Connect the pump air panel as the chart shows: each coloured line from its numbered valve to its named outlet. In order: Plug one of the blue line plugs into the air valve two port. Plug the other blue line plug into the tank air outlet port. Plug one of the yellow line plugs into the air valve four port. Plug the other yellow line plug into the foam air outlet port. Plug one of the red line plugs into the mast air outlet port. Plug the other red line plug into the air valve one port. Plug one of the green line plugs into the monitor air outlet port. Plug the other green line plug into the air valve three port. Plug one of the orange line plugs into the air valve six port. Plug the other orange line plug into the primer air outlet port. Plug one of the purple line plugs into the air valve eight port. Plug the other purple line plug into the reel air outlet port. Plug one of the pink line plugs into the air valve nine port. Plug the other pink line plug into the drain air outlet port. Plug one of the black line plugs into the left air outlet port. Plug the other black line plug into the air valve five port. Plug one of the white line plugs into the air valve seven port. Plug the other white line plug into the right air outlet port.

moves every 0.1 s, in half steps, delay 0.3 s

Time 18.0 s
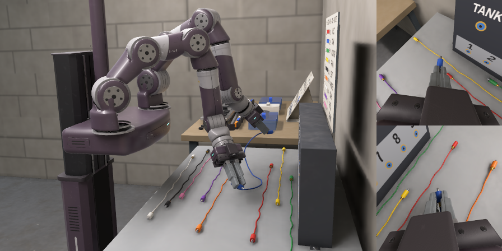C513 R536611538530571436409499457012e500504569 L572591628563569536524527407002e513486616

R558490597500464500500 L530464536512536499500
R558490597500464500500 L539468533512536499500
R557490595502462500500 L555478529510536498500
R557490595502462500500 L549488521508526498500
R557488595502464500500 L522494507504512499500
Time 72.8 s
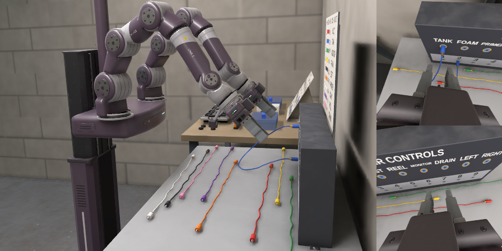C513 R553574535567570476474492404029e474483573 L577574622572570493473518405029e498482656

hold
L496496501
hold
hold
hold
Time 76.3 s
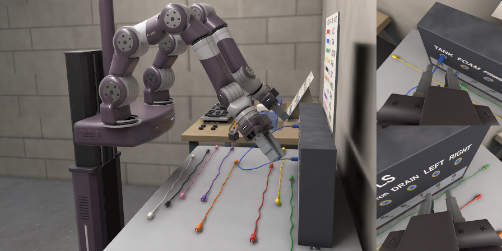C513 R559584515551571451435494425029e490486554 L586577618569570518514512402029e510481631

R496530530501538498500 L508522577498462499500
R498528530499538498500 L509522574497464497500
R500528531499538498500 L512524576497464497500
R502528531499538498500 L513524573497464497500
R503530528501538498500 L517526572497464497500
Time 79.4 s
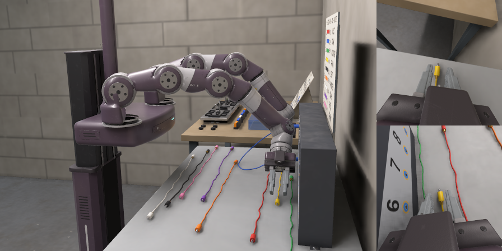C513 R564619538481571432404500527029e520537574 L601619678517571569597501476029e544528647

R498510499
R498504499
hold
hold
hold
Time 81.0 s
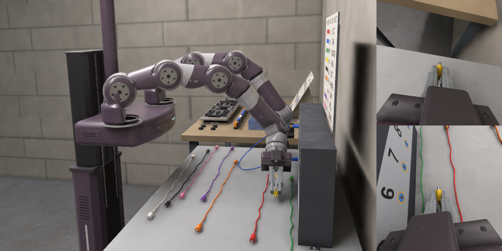C513 R563618543488570430402501518012e519533577 L598616675520571568596500472012e543525645

R496490524500468500500 L478424456502532501500
R500488523502466499500 L481440453502534501500
R502488522502466499500 L485458452501536504500
R504490522500468500500 L487470452501536502500
R506490521501468502500 L487476452501536502500
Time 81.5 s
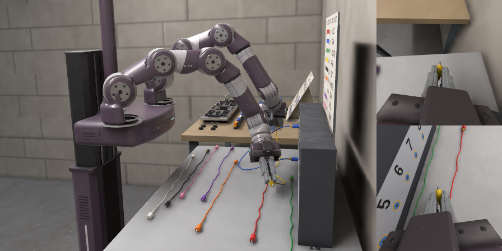C513 R561614551509571430401500487012e514520583 L592593664536570561585501448012e531499641

R508490521500466500500 L487480450501536502500
R506490521500466500500 L487480450502536501500
R506490521500466500500 L487480450502536501500
R506490521502466499500 L489480451500536500500
R506490521502466499500 L489482449500536500500
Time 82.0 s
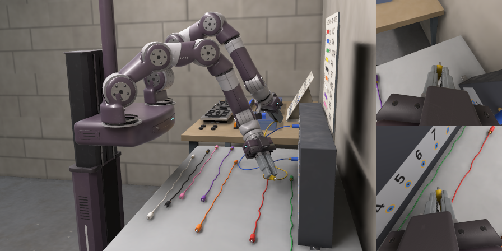C513 R563611557531571436410500457012e510512586 L589586651553571546563504422012e521488639

R506490521500468500500 L487482450501536502500
R506490523500468500500 L487482450501536502500
R506490523502466499500 L487482452502536499500
R506490523502466499500 L485482452502536499500
R506490521500466500500 L485484450501536502500
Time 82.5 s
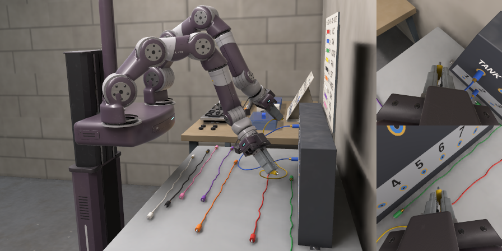C513 R565609563549571449428500431012e506507585 L586581637565571527533506406012e514482638

R506492521500466500500 L487486450501536502500
R508494523500466500500 L487490450502536499500
R514500521500468500500 L491492449502536499500
R527520516502470499500 L502500446500536500500
R537540509502474501500 L517508446500534500500
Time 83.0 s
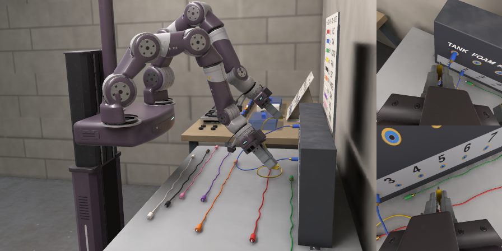C513 R567607569562571467454499411012e502504583 L582577624570571505499507400012e508479639

R528530503502484499500 L514508467500520500500
L505502488500508500500
hold
R494496502500500500500
hold
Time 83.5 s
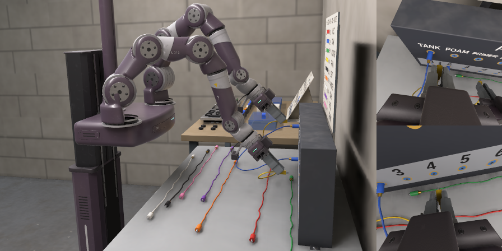C513 R574613572568571481474500404012e505510579 L584579612569571488474509404012e508481638

hold
R502498499
hold
R498498501
hold
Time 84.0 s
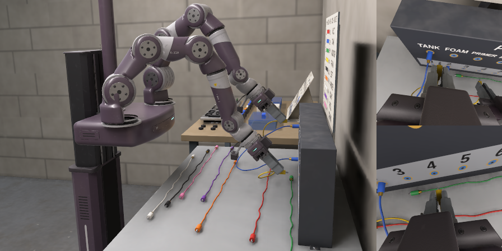C513 R574613572568571481474500404012e505510579 L584579612569571487473509404012e508481638

hold
hold
R518492497
R534488497
R534490495
R525494493
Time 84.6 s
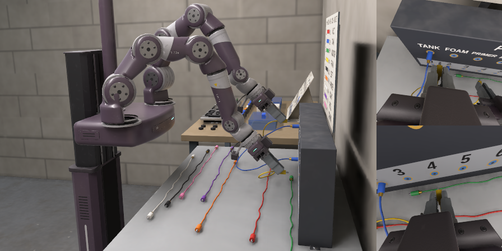C513 R574613572568571481474500404012e505510579 L584578612569571487474509404012e508481638

R519498493
R517498495
R515496496
R517498495
R521498494
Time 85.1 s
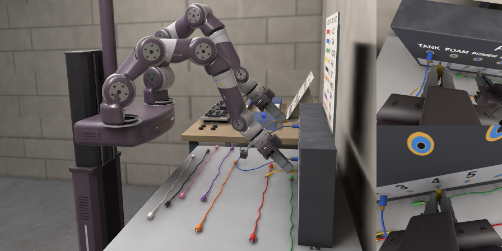C513 R582611571568571481474500404012e507511577 L584579612569571487474509404012e508481638

R519498495
R515496496
R514496496
R506498498
R498498501
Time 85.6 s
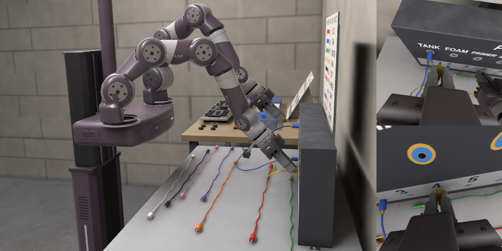C513 R584611571567572482474500404012e509512577 L583578612570571487474509404012e508481638

R496498501
hold
hold
hold
hold
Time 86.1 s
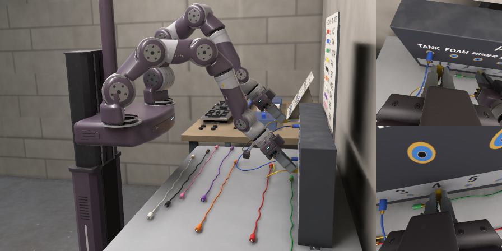C513 R584611571568571481474500404012e508512577 L584579612569571487474509404012e508481638

hold
R496496501
R494496502
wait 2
R496496501
hold
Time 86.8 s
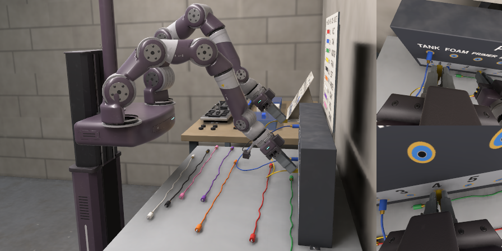C513 R584611571568571481474500404012e508512577 L584579612569571487474509404012e508481638

hold
hold
R496498501500500500517
hold
hold
hold
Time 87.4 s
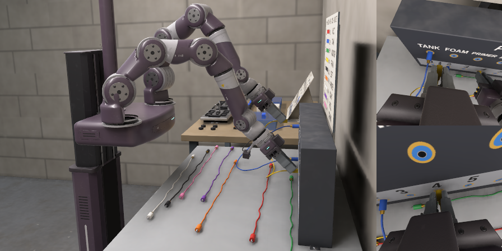C513 R584611571568571481474500404012e508512577 L584579612569571487474509404012e508480638

R498496499 L498498499
R480472503 L484504488
R457442509 L468512473
R440430510 L480520464
R435438503 L507526465
R454464498 L518520475
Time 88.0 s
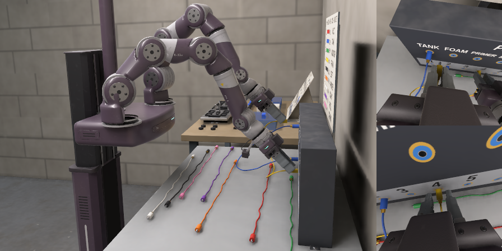C513 R582609571568571481474500404029e507509577 L583579611569571487474509404012e508481638

R483488498 L510508489
hold
hold
hold
hold
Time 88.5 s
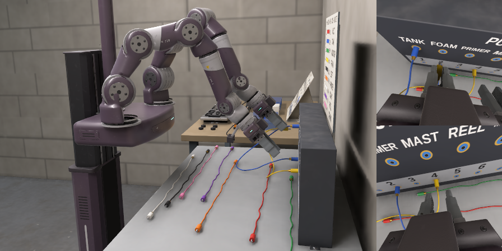C513 R571597572568571482474500404029e497496578 L583584604569571487474509404012e510485632

hold
L496498501
hold
hold
L511502493
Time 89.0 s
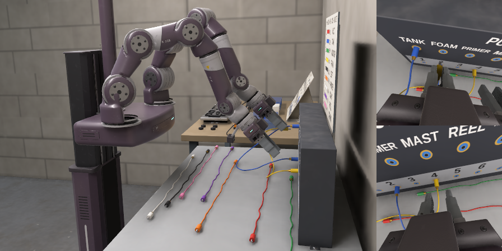C513 R571597572568571481474500404029e497496578 L583584604569571487474509404012e510485632

L523504486
L527502487
L525498491
L519498495
L515496496
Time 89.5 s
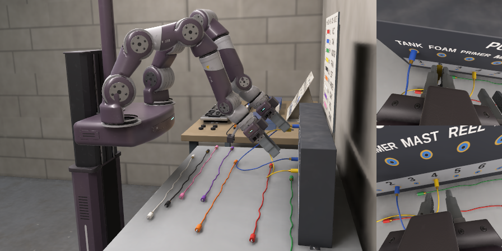C513 R570597572568571481474500404029e497496578 L586585602569571487474509404012e512486631

L513496494
L515496494
L517498493
L517498493
hold
